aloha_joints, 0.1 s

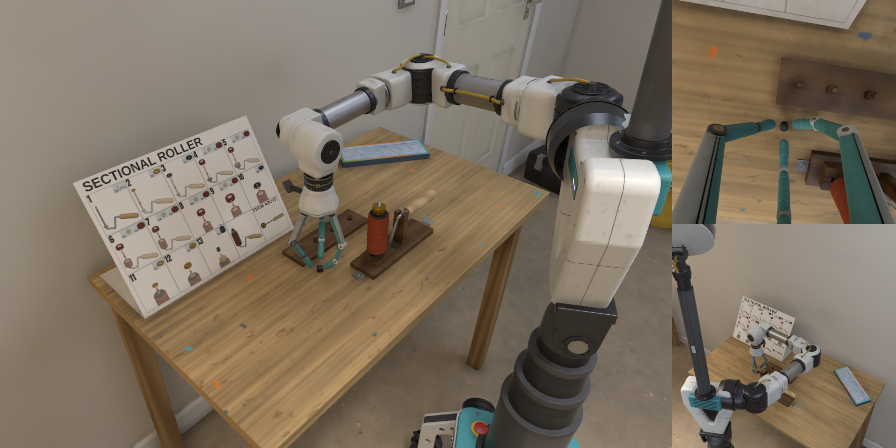R joints 89 38 -91 97 -96 86 18, 520 -91 811, 0 0 -100, -74 -68 0, 29, tips 0 -21 200, 18 10 199, -18 10 200. Torso joints 285. Base. Camera 240 731 1555, 23 -77 -59, -96 -29 1
[1.548, 0.657, -1.594, 1.700, -1.678, 1.492, 0.306, 0.17, 0.000, -0.021, 0.200, 0.018, 0.010, 0.199, -0.018, 0.010, 0.200, 0.285, 0.000, 0.000, 0.000]

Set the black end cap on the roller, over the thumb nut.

[1.527, 0.656, -1.602, 1.695, -1.698, 1.472, 0.305, 0.17, 0.000, -0.021, 0.199, 0.019, 0.011, 0.199, -0.019, 0.010, 0.199, 0.285, 0.000, 0.000, 0.000]
